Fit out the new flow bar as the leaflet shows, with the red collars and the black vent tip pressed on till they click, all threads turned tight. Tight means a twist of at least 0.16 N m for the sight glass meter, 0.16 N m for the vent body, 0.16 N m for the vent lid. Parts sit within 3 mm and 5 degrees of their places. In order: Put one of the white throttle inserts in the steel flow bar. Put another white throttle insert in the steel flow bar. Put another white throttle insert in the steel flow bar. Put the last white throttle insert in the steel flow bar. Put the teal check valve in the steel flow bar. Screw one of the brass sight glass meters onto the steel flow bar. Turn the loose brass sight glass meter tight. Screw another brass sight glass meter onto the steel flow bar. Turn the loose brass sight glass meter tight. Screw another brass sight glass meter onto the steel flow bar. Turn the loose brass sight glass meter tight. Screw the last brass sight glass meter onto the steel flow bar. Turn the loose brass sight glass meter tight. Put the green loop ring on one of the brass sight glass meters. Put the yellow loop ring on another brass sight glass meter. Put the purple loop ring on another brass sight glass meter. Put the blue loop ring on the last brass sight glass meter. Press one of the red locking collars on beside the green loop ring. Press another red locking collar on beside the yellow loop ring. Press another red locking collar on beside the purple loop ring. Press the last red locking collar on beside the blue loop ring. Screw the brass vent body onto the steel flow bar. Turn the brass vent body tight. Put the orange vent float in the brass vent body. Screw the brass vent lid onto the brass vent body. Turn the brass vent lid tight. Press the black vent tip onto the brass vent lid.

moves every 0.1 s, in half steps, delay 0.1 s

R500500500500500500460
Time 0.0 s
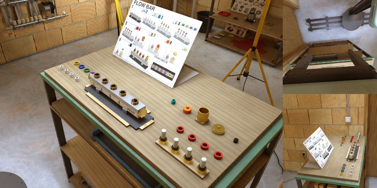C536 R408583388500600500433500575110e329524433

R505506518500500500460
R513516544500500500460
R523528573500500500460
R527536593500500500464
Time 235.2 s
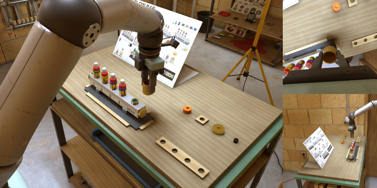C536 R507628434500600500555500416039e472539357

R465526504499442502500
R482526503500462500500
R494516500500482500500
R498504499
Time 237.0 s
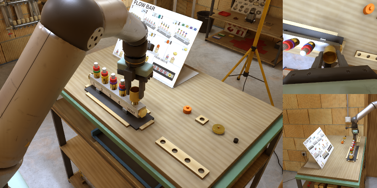C536 R498636435500600500587500451039e474540356

R502506501500596500500
R502504501500614500500
R502504501500616500500
R502504501500616500500
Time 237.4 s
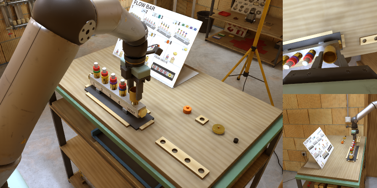C536 R498636435500600500548500412039e470538359

R502504501500614500500
R502504501500616500500
R502504501500616500500
R503504499500616500500
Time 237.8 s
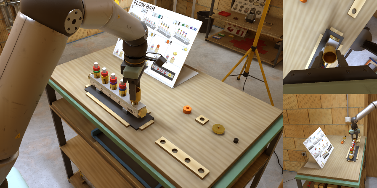C536 R498636435500600500464500407039e464536362

R503504499500616500500
R503504499500616500500
R501504498500616500500
R501504498500616500500
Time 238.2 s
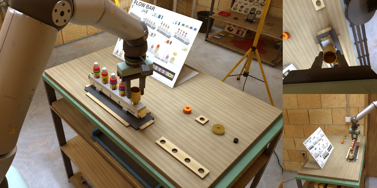C536 R498636435500600500406500467039e459535365

R501504498500616500500
R501504498500616500500
R501504498500616500500
R499504497500616500500
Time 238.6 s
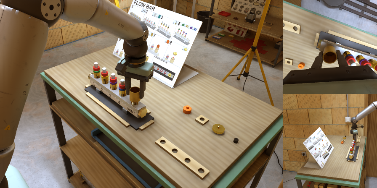C536 R498636435500600500414500550039e454535369

R499504497500616500500
R499502497499616502500
R499502497499616502500
R498502499500614500500
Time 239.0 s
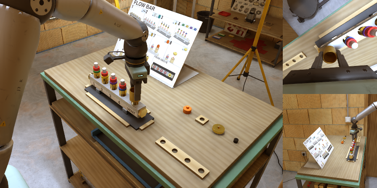C536 R499636435500600500472500596039e449535372

R498502499500614500500
R498502499499614502500
R498502499499614502500
R498502499500614500500
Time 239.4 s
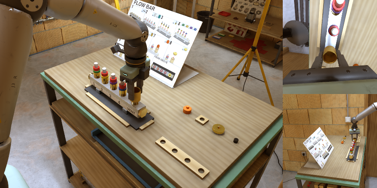C536 R498636435500600500564500577039e445536375

R499502502500614500500
R499502502500614500500
R499502502500612500500
R499502502500600500500
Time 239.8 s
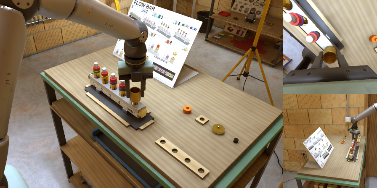C536 R498636435500600500600500501039e439537379

R499502502500584500500
R502502501500562500500
R502502501500540500500
R502502501500520500500
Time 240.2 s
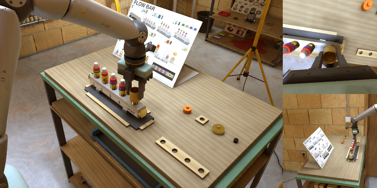C536 R498636435500600500581500441039e435539382

hold
hold
R500500500500500500500
hold
hold
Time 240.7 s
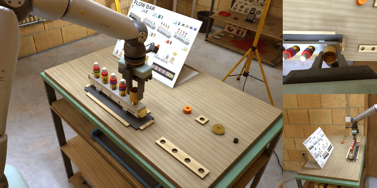C536 R498636435500600500575500434039e435539383

hold
R500500500500500500512
hold
R500500500500496500500
R500502500500460500500
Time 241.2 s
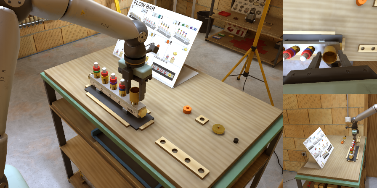C536 R498636435500600500575500434051e435539383

R502502501500416500500
R502500501500392500500
R502500501500386500500
R500500500500386500500
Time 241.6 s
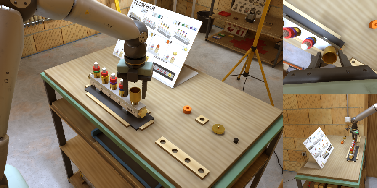C536 R498637435500600500600500491051e438538380

R500500500499386502500
R500498500499386502500
R500500500500386500500
R500500500502386501500
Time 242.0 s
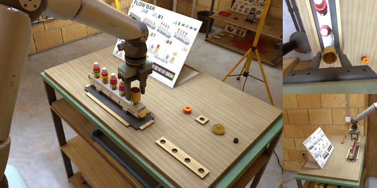C536 R498637435500600500571500570051e444536376

R500500500500386500500
R500500500500386500500
R498500499500386500500
R500500500500386500500
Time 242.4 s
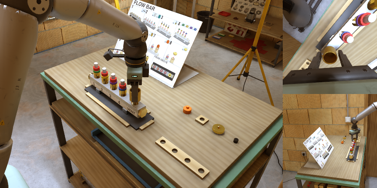C536 R498637435500600500492500600051e448535373

R500500500500386500500
R500500500500386500500
R501500498500388500500
R500500500499386502500
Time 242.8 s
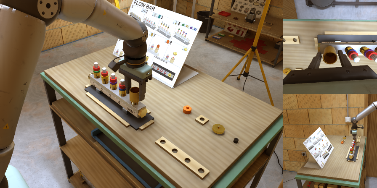C536 R498637435500600500419500559051e453535369

R500500500499386502500
R500500500500386500500
R500500500501386498500
R500502500500386500500
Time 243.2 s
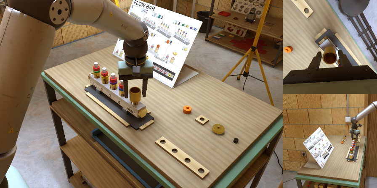C536 R498637435500600500403500476051e458535366

R500502500500386500500
R500500500500386500500
R500500500500386500500
R502500501500388500500
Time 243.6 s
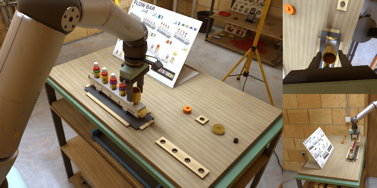C536 R498637435500600500455500410051e463536363

R500500500500386500500
R500500500500386500500
R500500500500388500500
R500500500500398500500
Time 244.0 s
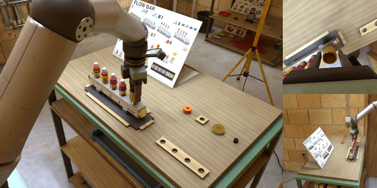C536 R498637435500600500539500408051e469538359

R500500500500412500500
R500500500499434502500
R500500500499456502500
R500500500500476500500
